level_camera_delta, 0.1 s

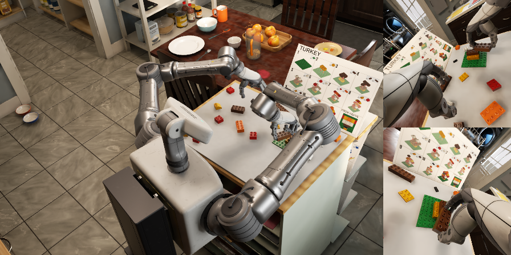R 257 1189 1224, 0 100 -1, 95 1 32, 58, tips 12 12 134, 26 86 136, 7 86 136, -11 46 60. L 150 1136 1434, 0 100 0, -99 0 10, 68, tips 12 -8 133, 26 -92 135, 7 -92 135, -11 -43 71. Base. Camera 1291, -8 67 74, 99 11 0

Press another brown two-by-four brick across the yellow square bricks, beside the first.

R529504533502470500485t502527496i498487498m499487497r500500500 L500500500500500500499t500500500i500500500m500500500r500500500 B500500500
